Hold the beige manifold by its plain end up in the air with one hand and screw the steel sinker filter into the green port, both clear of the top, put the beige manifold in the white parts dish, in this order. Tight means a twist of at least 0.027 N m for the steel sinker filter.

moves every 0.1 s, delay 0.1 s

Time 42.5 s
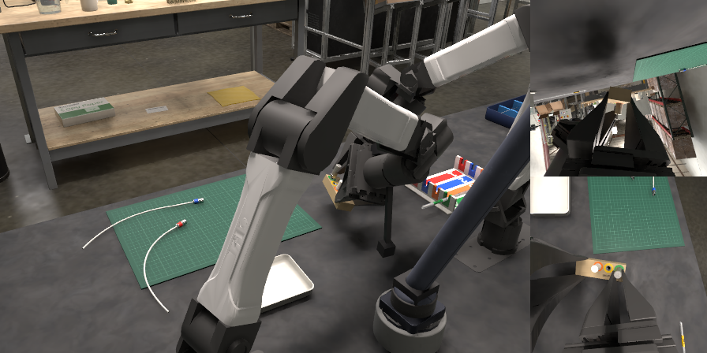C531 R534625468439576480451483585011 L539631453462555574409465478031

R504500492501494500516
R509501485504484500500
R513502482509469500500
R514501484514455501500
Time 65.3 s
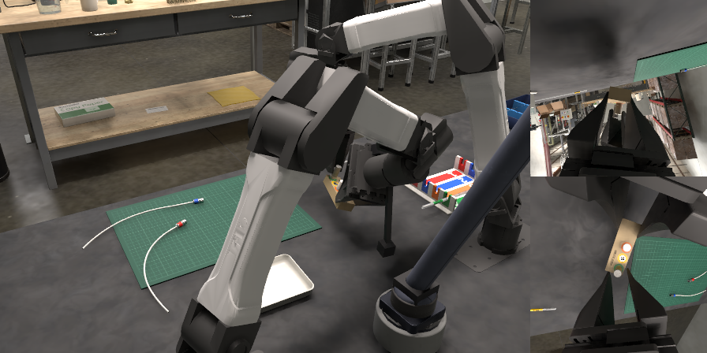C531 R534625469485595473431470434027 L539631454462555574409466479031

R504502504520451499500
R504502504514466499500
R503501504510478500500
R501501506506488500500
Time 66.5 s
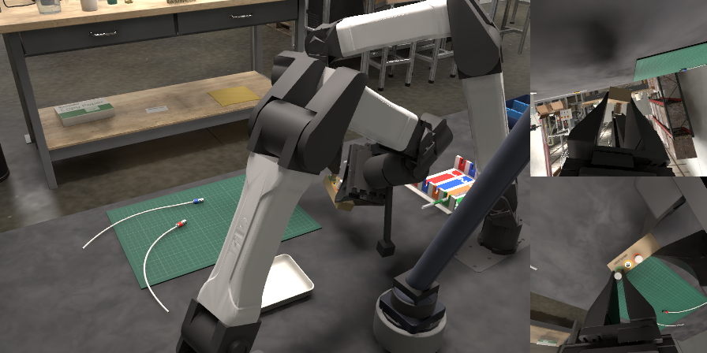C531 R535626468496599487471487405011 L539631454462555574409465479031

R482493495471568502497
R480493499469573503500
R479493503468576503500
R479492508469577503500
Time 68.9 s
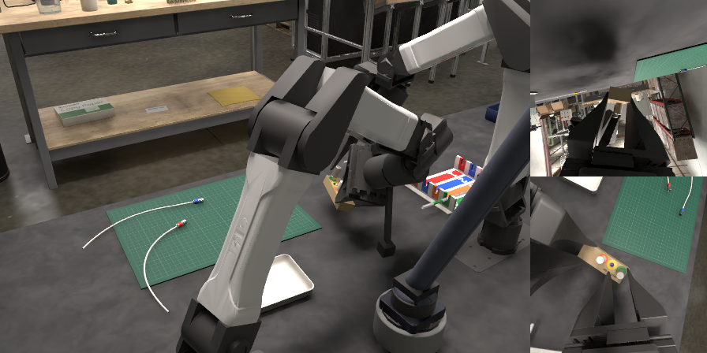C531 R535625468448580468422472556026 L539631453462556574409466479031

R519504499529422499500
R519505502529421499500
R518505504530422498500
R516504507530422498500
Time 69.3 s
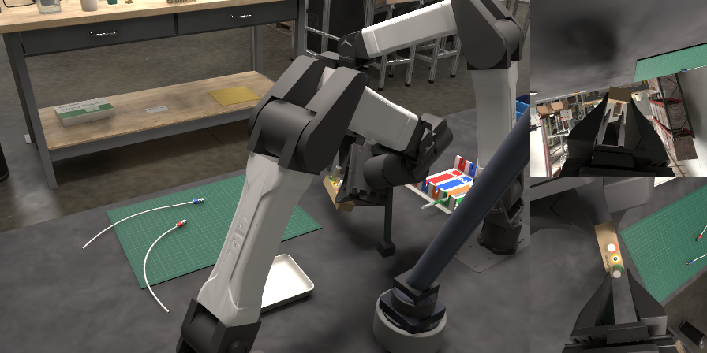C531 R534625468470589465409463485026 L539631453462556574409466479031

R512502507530425498500
R508500507528429499500
R506501505524439499500
R505502504519451499500
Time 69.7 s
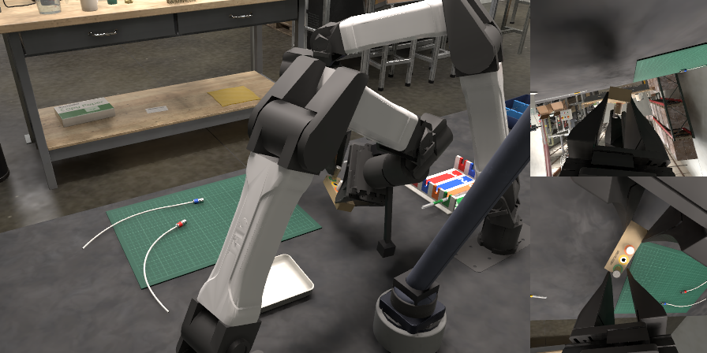C531 R534626468490597480450478416026 L539631453462556574409466479031

R504502505514466499500
R503501505510478500500
hold
hold
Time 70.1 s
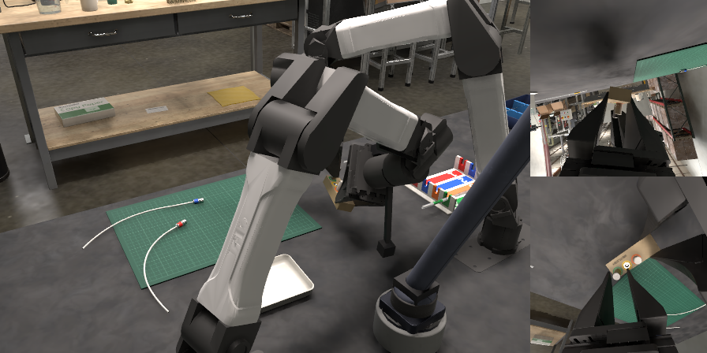C531 R535626467497599490481489402026 L539631453462556574409466479031

hold
hold
R499498495497507500482
R498497489492517500500
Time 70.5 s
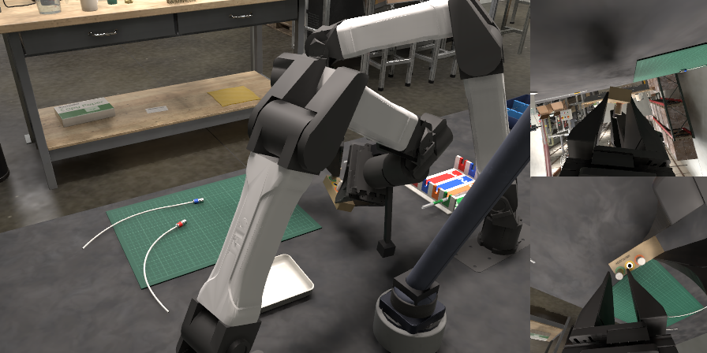C531 R536626468497600492484491402026 L539631453462556574409466479031

R495496487485532500500
R491495487479546500500
R486494491474559501500
R482493495471568502500
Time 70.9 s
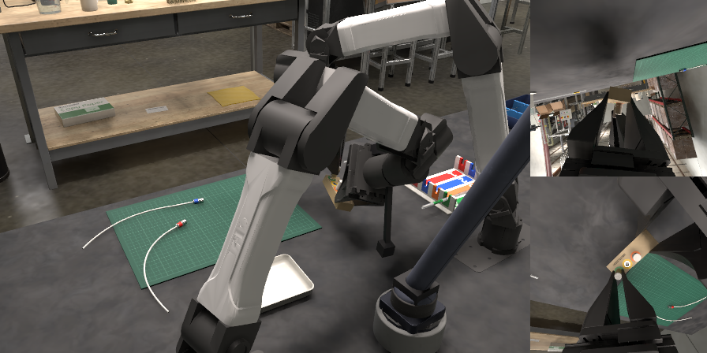C531 R535626468493598483460482410011 L539631454462555574409465479031

R480492499469574502500
R479492503468576502500
R478491507468577502500
R478491511468578502500
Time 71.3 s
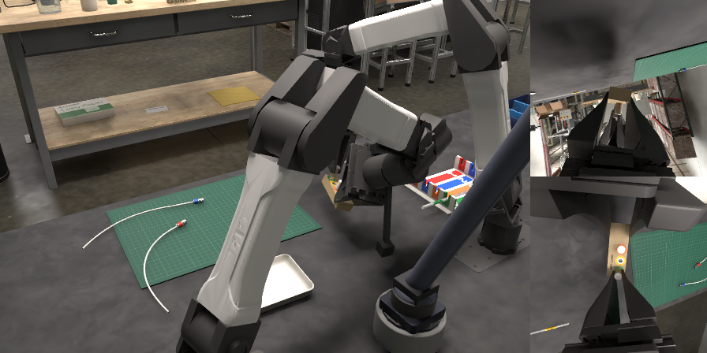C531 R534625468480592468419466453011 L538631454461555574409465479031

R480492514468578502500
R482493516468579501500
R487495514469575500500
R493497511471569500500
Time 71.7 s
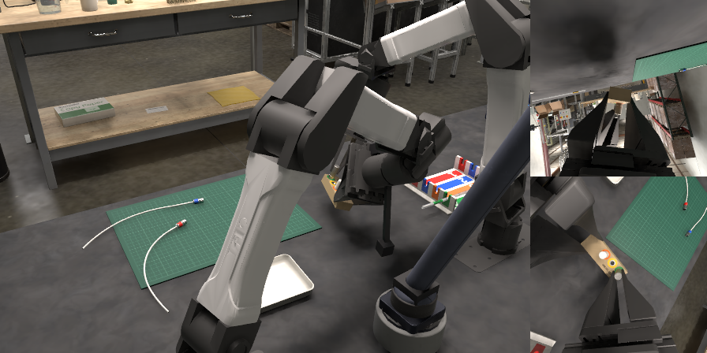C531 R533625468453582466414466537011 L539631454462555574409465478031

R497500506476557499500
R501502502481544499500
R500502502487529500500
hold
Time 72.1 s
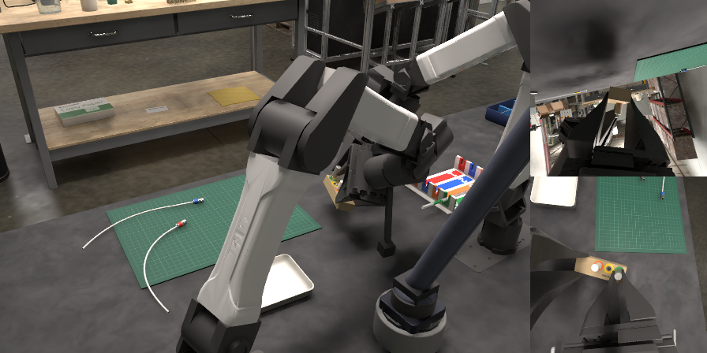C531 R534626468440577476442480579011 L539631454462556574409466479031

R498500503496509500500
hold
hold
R505502494502494499516
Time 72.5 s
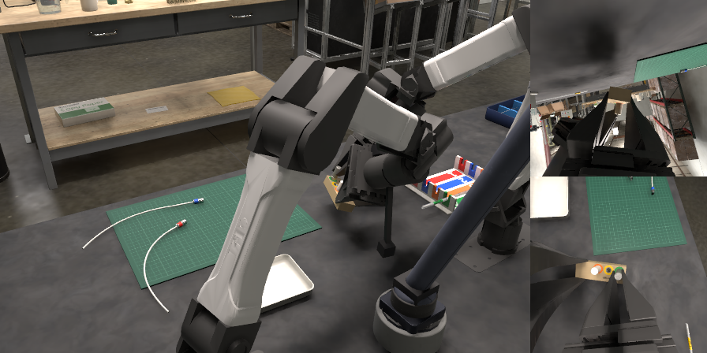C531 R534626468437575479454486587011 L539631453462556574408465479031

R511504487505484499500
R515504484511469500500
R516503485515456500500
R515501490521443501500
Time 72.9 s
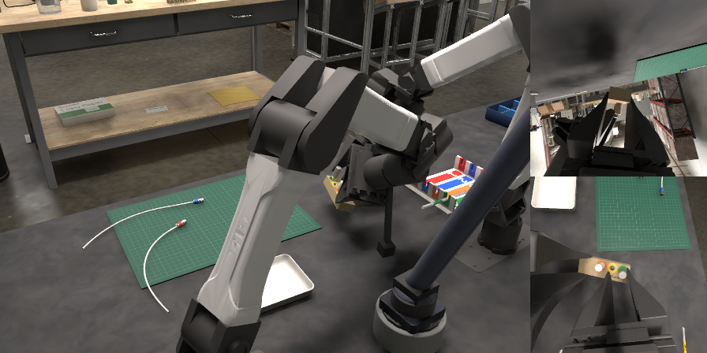C531 R535626467440576477446483583027 L539631453462556574408465479031

R515502493524434501500
R516503497527428501500
R517504498528424500500
R518504500529422499500
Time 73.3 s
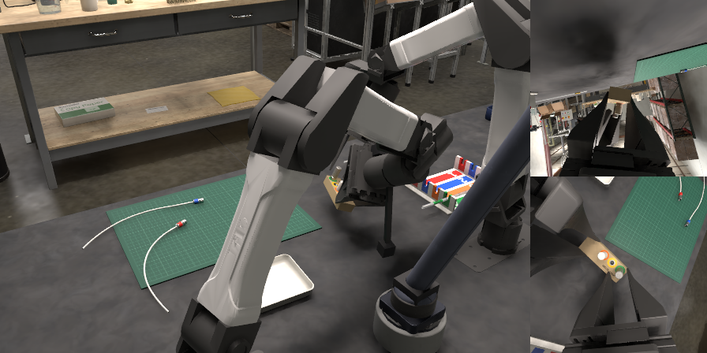C531 R534626468455583465412466532027 L539631453462556574408465479031

R518504502529422499500
R518504505530422498500
R516504507530422498500
R513502507530424498500
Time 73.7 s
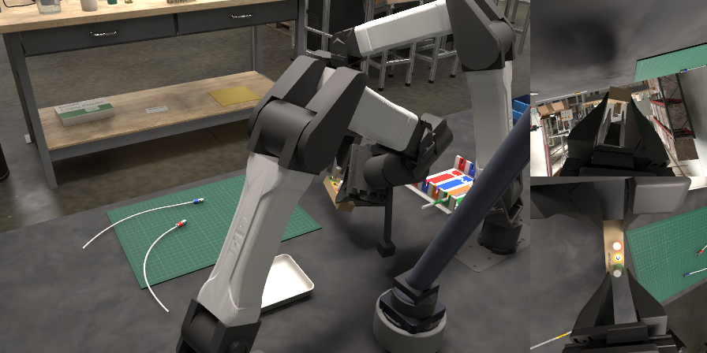C531 R534626469478592468416465458027 L539631453462556574408465479031

R509500507528429499500
R506500505524439499500
R504502504520451499500
R503502504514466499500
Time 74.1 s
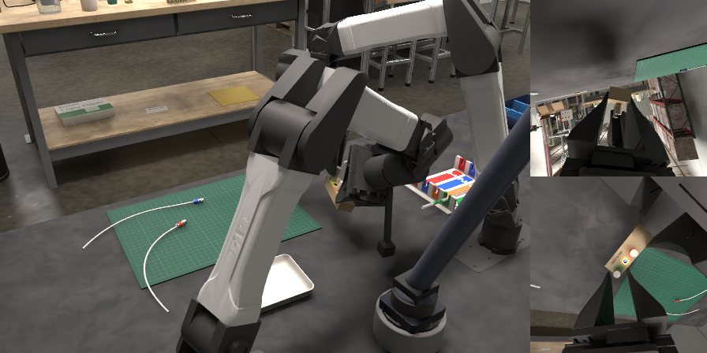C531 R535626468493598483461482410027 L539631453462556574408465479031

R503501504510478500500
hold
hold
hold
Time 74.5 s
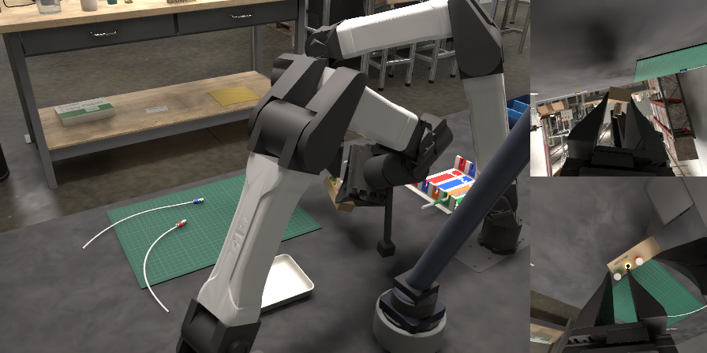C531 R536626468497600491483490402027 L539631453462556574408465479031

hold
R497499496497507500482
R496498490492517500500
R493497488486532500500
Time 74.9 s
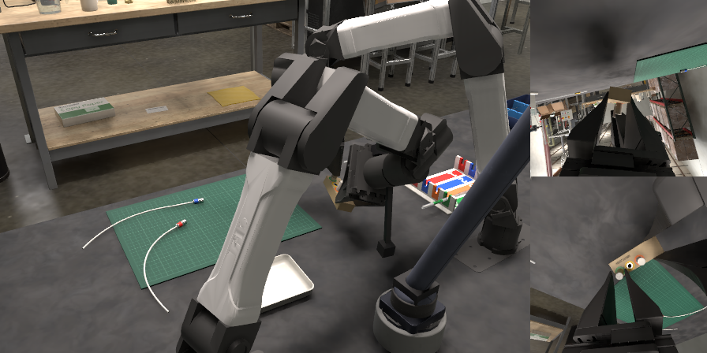C531 R536626468497600491483490402011 L539631454462556574408465479031

R490496488480546500500
R486495491475559501500
R482494495471568502497
R479493499469574502500
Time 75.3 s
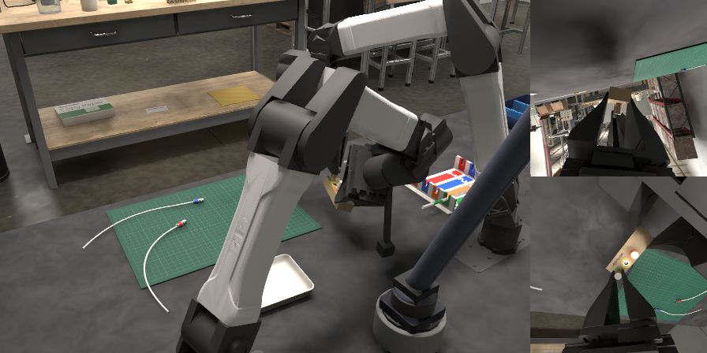C531 R535626468491597478447477418011 L538631453462555574409465479031

R478493503468576502500
R477492508469577502500
R478492512469578502500
R480493515469578502500
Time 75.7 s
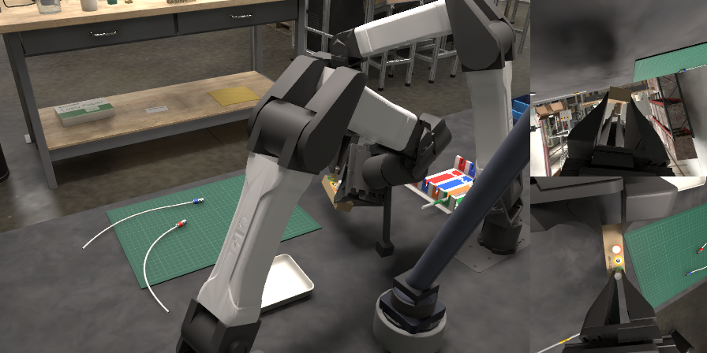C531 R534625468472589464409463481011 L539631453462556574409465479031

R482493517469578501500
R487495515470575501500
R493498511472570500500
R497500506476558499500
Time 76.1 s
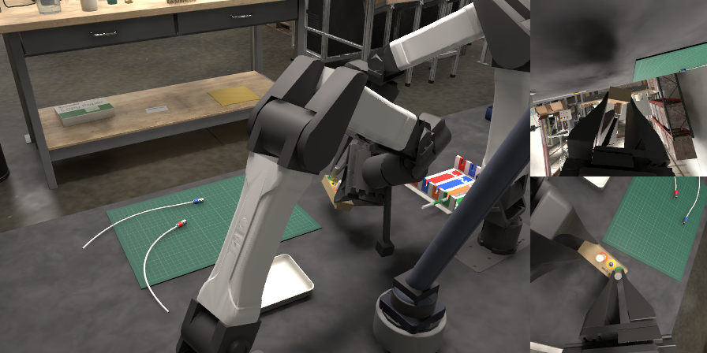C531 R533625468451581467417468545011 L539631454462556574409465479031

R500502503482544499500
R499501503488529499500
hold
R498500504
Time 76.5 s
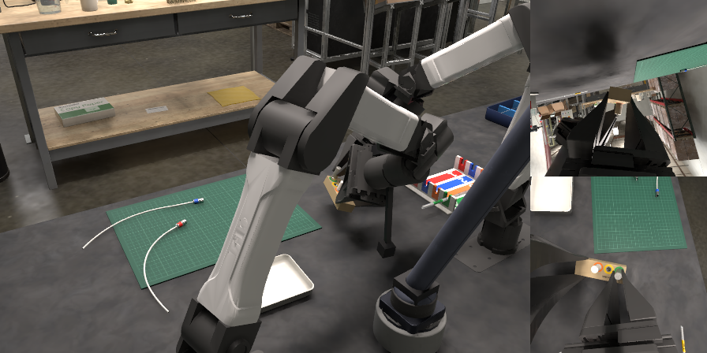C531 R534626468438576478450483585011 L539631453462556574409465480031

hold
R499501502500502500516
R505503494502494500500
R511505487505485499500
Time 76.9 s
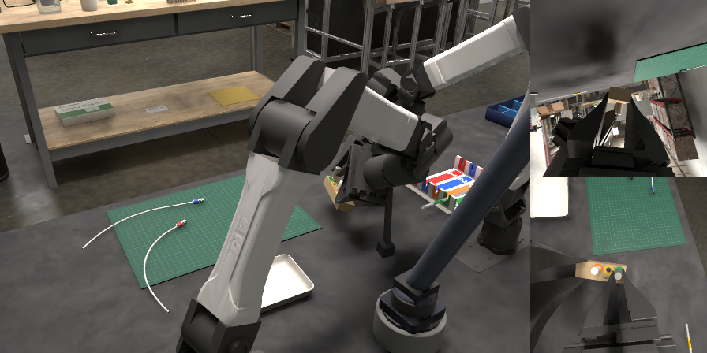C531 R534626468438575479453485587012 L539631453462556574409465479031

R514504484510470500500
R515503485515456500500
R514501490520443501500
R515501493524434501500
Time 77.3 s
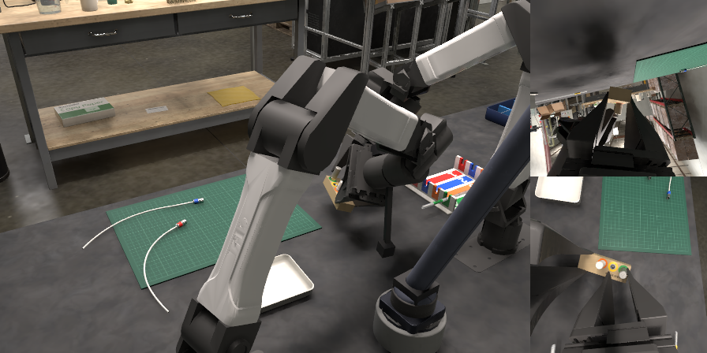C531 R535627467443578473435478573027 L539631453462556574409465479031

R517502496527428501500
R519504497528425500500
R519505499529422499500
R519505502529422499500
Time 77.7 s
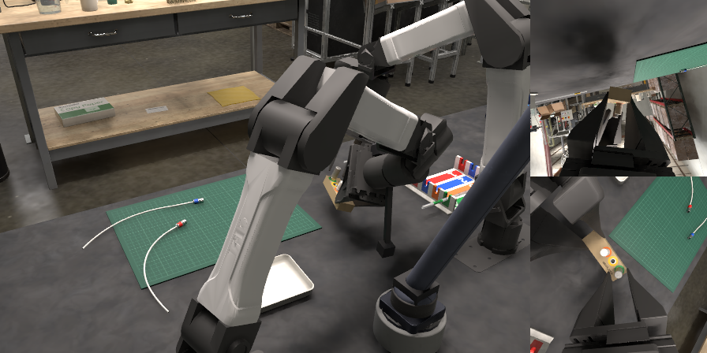C531 R534626468461585465408463514027 L539631453462556574409465479031

R518505506530422498500
R516504508530422498500
R512502508530425498500
R508500507528429498500
